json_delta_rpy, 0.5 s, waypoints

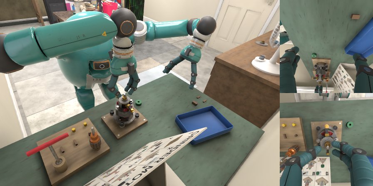R 475 -59 163, 0 1 -100, -12 99 1, 25, tips 0 -21 145, 12 20 146, -12 21 146. L 470 225 130, 5 -42 -91, 99 11 0, 126, tips 0 75 145, 12 -74 147, -12 -74 147. Base. Camera 854 -263 526, -62 45 -65, 54 84 7

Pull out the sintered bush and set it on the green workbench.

{"right": {"position": {"x": -0.3, "y": -0.2, "z": -20.5}, "thumb": {"thumb_x": 0.0, "thumb_y": -0.7, "thumb_z": 1.0}, "index": {"index_x": 0.0, "index_y": 0.3, "index_z": 0.6}, "middle": {"middle_x": 0.0, "middle_y": -0.4, "middle_z": 0.6}}, "left": {"position": {"x": 0.1, "y": -0.1, "z": 0.0}, "index": {"index_x": 0.0, "index_y": -0.3, "index_z": -0.1}}, "base": {"forward": 0.1, "left": 0.0, "turn_left": 0.0}}
